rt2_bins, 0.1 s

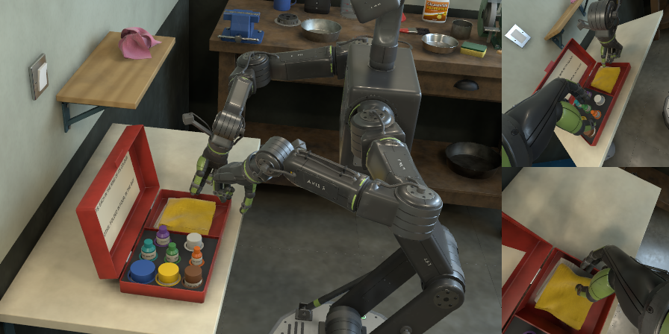R 473 90 908, 33 47 -82, 5 -87 -49, 33, tips 15 23 124, 24 71 125, 6 71 125, -10 40 66, -21 39 60. L 339 338 1054, 8 -6 -100, -78 62 -10, 39, tips 15 -20 125, 23 -74 125, 6 -74 125, -10 -40 66, -22 -40 59. Base. Camera 210 1626 1965, 6 -84 -53, -99 -10 5

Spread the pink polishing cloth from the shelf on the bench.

0 127 124 131 128 128 128 159 128 127 128 128 130 128 128 129 128 128 128 128 128 128 128 128 128 128 128 128 128 150 128 128 128 128 128 128 128 128 128 128 128 128 128 128 128 128 128 128
